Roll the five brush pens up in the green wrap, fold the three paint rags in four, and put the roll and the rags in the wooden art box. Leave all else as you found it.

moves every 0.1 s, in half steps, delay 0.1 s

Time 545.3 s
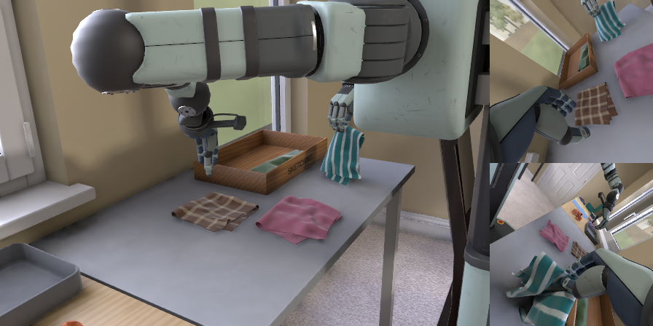C519 R562582551491599490432486428000t513535602i516549605m503547605r489543602e626491547 L478577471500600510497510401040t512487604i518434605m503435606r490434602e464511375

R498460502500508500500e496460488
R496444504500512502500e485438480
R494438506500516502500e473428477
R492444508498518502500e471438479
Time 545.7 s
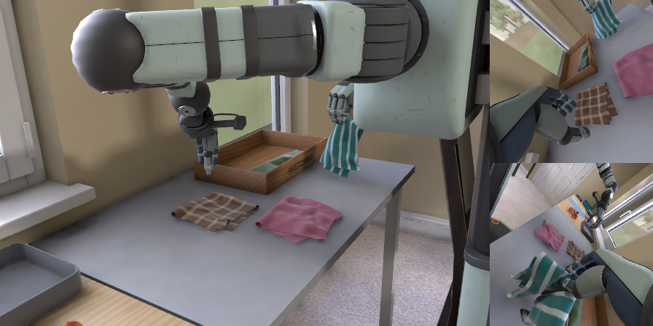C519 R562575552490599490428486432000t513535602i516549605m503547605r489543602e624483545 L479577471500600510497510401040t512487604i518434605m503435606r490434602e464511375

R490454510498520502500e477454483
R490468514498520502500e486474490
R489478520498522504500e492488496
R485482524498524504500e494496500
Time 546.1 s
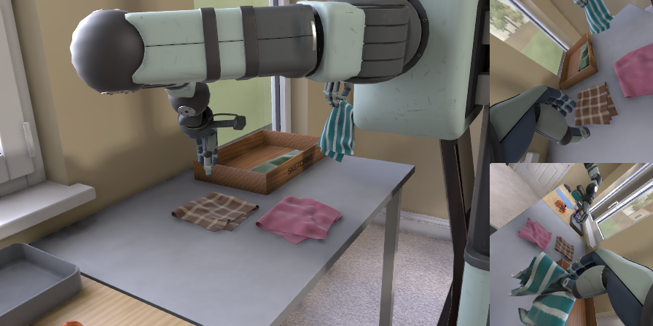C519 R559565555488599491419485443000t513535602i516549605m503547605r489543602e620472540 L478577470500600510497510401040t512487604i518434605m503435606r490434602e464511375

R481484531500526502500e494498500
R477486535500528504500e492502504
R473488537498530504500e488502506
R471488541498532504500e480500509
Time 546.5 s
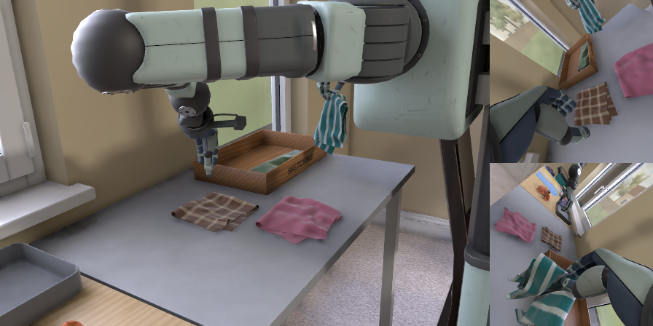C519 R555562562484598493410482460000t513535602i516549605m503547605r489543602e618471540 L478577470500600510497510401040t512487604i518434605m503435606r490434602e464511375

R471490543500532504500e474498509
R469490543500532506500e468500509
R467490543500530506500e464500509
R467494541500528506500e466504511
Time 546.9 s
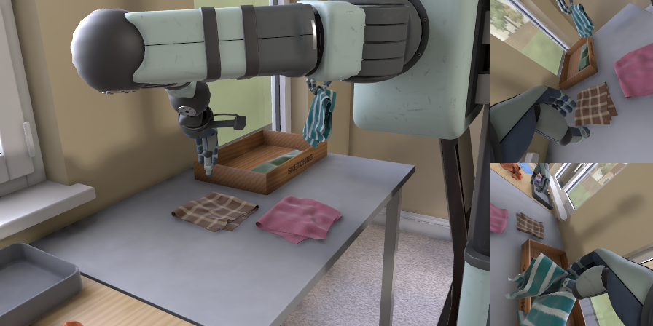C519 R548560571480598496404479483000t512535602i516549605m503547605r489543602e613471542 L478577471500600510497510401040t512487604i518434605m503435606r490434602e464511375

R465496539502528506500
R465498539502528506500
R465498539500528508500
R465498541502528508500
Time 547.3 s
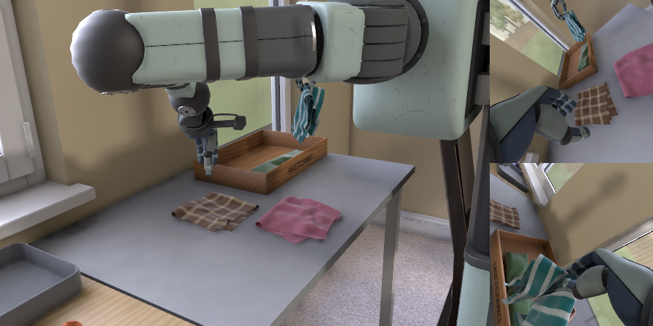C519 R538560582475597501403475507000t512535602i516549605m503547605r489543602e607473545 L478577470500600510497510401040t512487604i518434605m503435606r490434602e464511375

R463500543502528508500
R459500543502528510500
R459500543504526510500
R457500543504526510500
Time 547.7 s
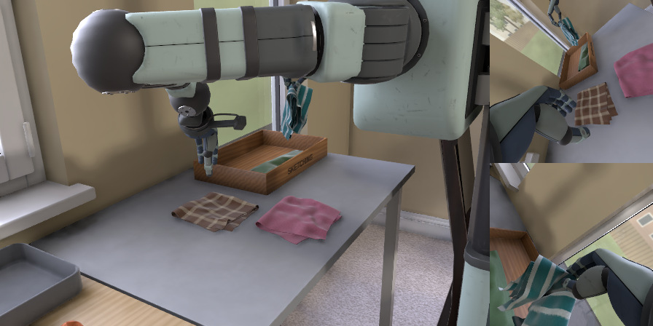C519 R529560592469595508409468526000t512536602i516549605m503547605r489543602e603477548 L478577470500600510497510401040t512487604i518434605m503435606r490434602e464511375

R455500543504524510500
R455500541504522508500
R455500539504520508500t503517492
R455500539506516508500
